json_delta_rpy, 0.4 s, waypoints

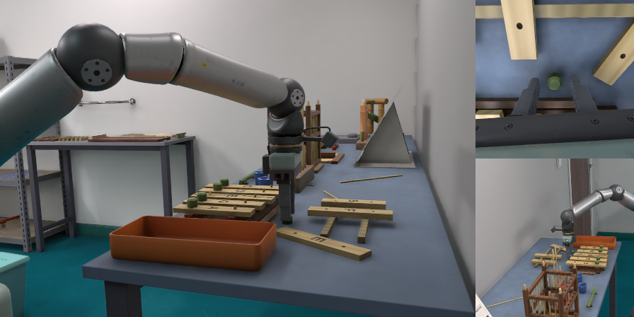R 404 -523 846, 0 0 -100, -100 -9 0, 42. Camera -424 -730 1072, 93 35 -14, 35 -94 -3

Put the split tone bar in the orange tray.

{"arm": {"position": {"x": 7.8, "y": 32.5, "z": 53.5}, "rotation": {"roll": -9.6, "pitch": 0.1, "yaw": -1.0}}}
